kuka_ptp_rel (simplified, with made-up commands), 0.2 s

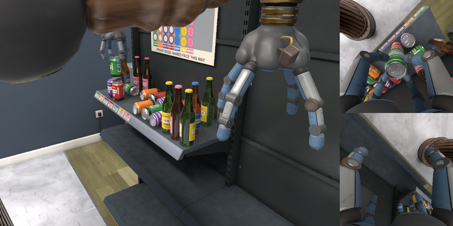R joints 93 90 -79 105 93 -101 -78, 503 -645 299, 0 0 -100, 0 100 0, 195, tips 0 -110 179, 109 0 179, 0 109 179, -109 0 179. L joints 66 110 -103 107 106 -72 -51, 639 407 241, 0 -1 -100, -5 100 -1, 59, tips 0 39 177, 40 0 177, 0 -40 177, -39 0 177. Torso joints 517. Base. Camera 81 -921 502, 53 76 -38, 82 -57 1

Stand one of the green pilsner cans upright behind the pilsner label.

R: PTP_REL {A1 0.02, A2 0.04, A3 0.06, A4 -0.05, A5 0.06, A6 -0.04, A7 -0.05}
L: PTP_REL {A1 3.39, A2 0.19, A3 -1.09, A4 -4.21, A5 1.29, A6 -0.56, A7 2.69}
L: GRIP(44.2)
SET_torso({t1 -0.8})
